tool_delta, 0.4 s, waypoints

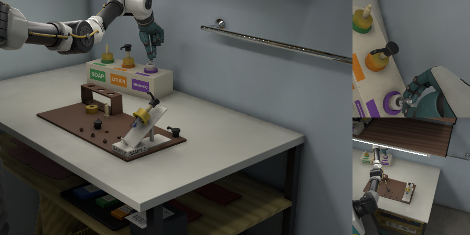R -87 524 2016, 17 98 -9, 14 7 99, 8, tips 15 34 124, 24 58 125, 7 57 125, -10 43 56, -22 42 50. Base. Camera 1469, 0 35 94, 100 0 0

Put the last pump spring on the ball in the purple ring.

R503501513500501500492t502512496i499494498m500497498r500500500l500500500 B500500500
